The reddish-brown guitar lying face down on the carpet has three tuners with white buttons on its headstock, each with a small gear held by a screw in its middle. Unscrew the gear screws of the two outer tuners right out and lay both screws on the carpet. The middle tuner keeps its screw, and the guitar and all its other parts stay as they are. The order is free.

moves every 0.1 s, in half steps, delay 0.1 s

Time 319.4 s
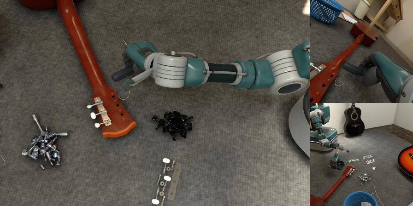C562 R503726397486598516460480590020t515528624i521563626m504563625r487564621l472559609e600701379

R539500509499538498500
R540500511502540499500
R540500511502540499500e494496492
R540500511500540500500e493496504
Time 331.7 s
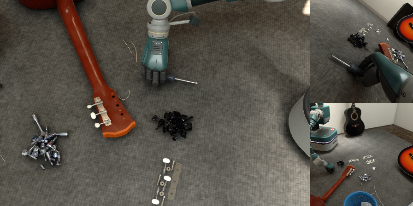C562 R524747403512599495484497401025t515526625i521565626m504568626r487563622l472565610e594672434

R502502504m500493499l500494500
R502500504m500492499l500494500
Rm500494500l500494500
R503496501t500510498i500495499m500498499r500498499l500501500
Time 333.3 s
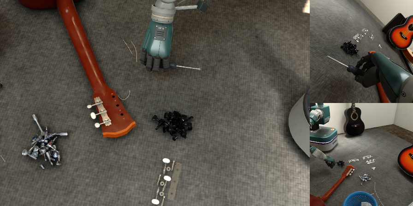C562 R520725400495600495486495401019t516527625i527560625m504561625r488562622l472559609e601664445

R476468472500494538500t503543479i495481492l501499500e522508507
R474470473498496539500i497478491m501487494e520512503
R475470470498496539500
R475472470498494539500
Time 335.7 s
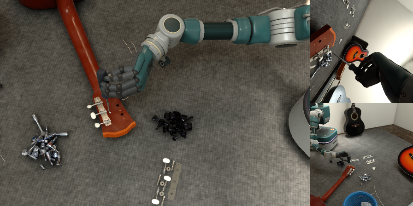C562 R483704367405516474525491404018t516529624i521563625m504561625r487560621l472557609e602695411

R496504497
hold
Rt500541480l501500500
hold
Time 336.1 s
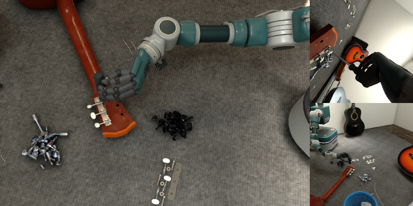C562 R483705366405516473525491404018t516529624i521563625m504561625r487560621l472557609e602695410

hold
Re497492515
Re494484532
R501498502e493478538
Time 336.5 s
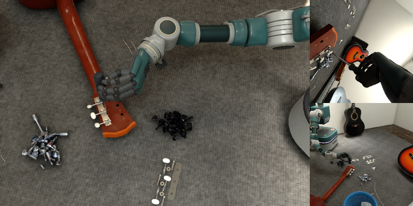C562 R483705366405516473525491404018t516529624i521563625m504561625r487560621l473557609e601693413

Re492476536
Re494480531
R502500499502508499500
R501500497504516498500t499541480l499499500
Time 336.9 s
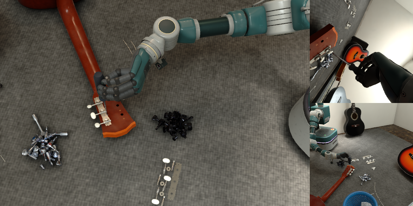C562 R483706366405517474525491404018t516529624i521563625m504561625r487560621l473557609e601690420

R502502495504526498500
R501500493504532495500
R500498491504536495500l500501500
R498492488504534498500
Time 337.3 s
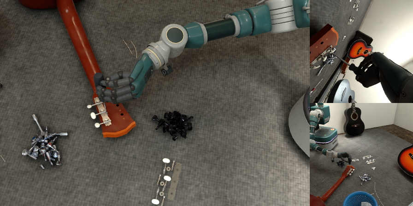C562 R482706366402520494505493400018t515529624i521563625m504561625r487560621l472557609e602687425

R502494490502530499500e432390568
R500494500502526499500e432396543
R500502504504528495500r501493497l501499500
R498502501504532495500
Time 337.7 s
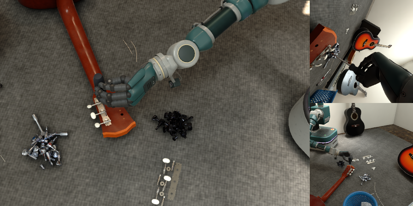C562 R482706365403522514484495401018t515529624i521563625m504561626r487560621l472558609e589667434

R498504496506534494500
R498502492505534493500e470502468
R498500492503536494500e471508463
R496500493504536495500
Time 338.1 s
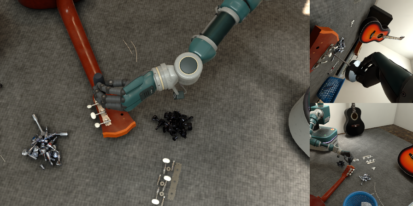C562 R482707365411525538460499408018t515529624i521563625m504561625r487560621l473557609e583667428

R496500493504532495500
R499498494503526496500
R500498496501518497500l499500500
hold
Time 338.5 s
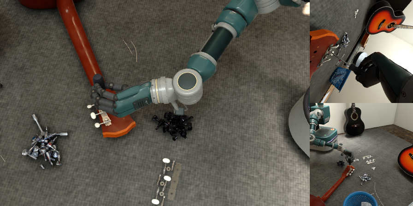C562 R482708365422526557442503419018t515529624i521563625m504561625r487560621l473557609e580671421

R500496500
hold
hold
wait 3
R498500496
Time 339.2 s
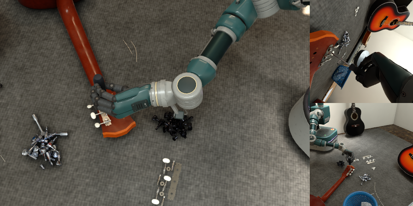C562 R482708365423527558440503420018t515529624i521563625m504561625r487560621l472557609e580671420

R496500493
R496502493
hold
hold
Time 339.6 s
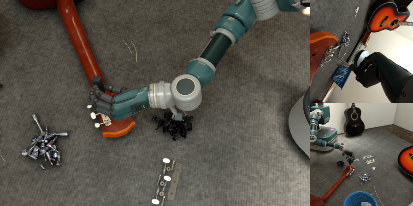C562 R481708364423527558440503420018t515529624i521563625m504561625r487560621l472557609e580672419

R502498499
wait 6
R500500500
R502502499
R502504499
hold
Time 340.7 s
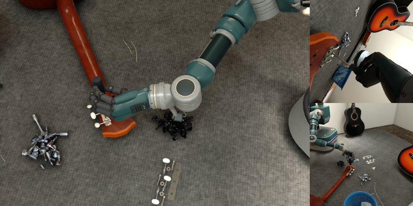C562 R481709363423527558440503420018t515529624i521563625m504561625r487560621l472557609e580673419

R500504500
R502506499
R502506499
R502508499
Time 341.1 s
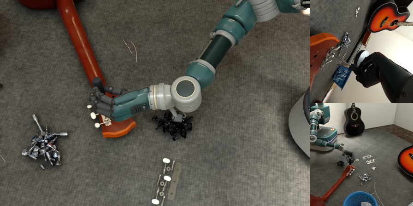C562 R481709363423527558440503420018t514529624i520562625m504561626r487560621l472558609e580673418

R502510499
hold
hold
hold
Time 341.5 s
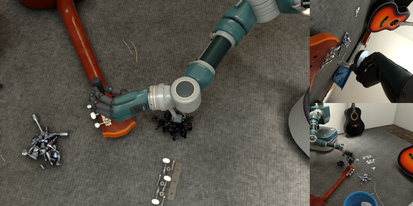C562 R481710363423526558440502420019t513529624i520562625m504562626r487561621l472558609e580673418

R504510500
R506512499
R505514497
R505514497
R506516499501498497500
R506516499501496497500
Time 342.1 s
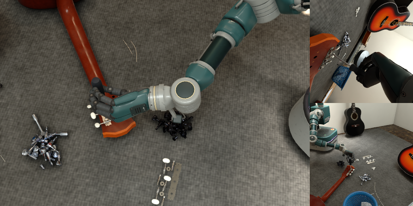C562 R481710363423526558440502420019t513529624i520562625m504562626r487561621l472558609e580674418

R506516499501494497500t503540481i500478491r502492497
R506516499501494497500
R509516500500492500500
R509516500500488500500
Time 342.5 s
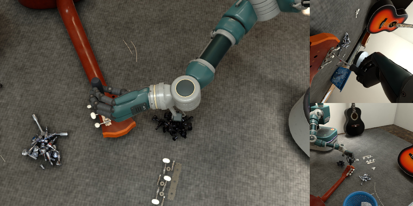C562 R481710363420525555443502418019t512529624i520562625m504562626r488561621l472558609e581673419

R509516500499486498500t504541481r501493497
R507516501499488498500
R508516503502488499500
R507516501502486499500
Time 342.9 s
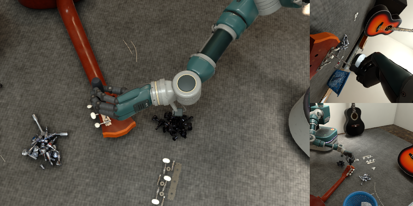C562 R481710363416524548450501413019t512528624i520562625m504562626r489561621l472558609e582671423

R507516501499486498500t505541481r500494498
R507516501499488498500
hold
R508516498501496497500
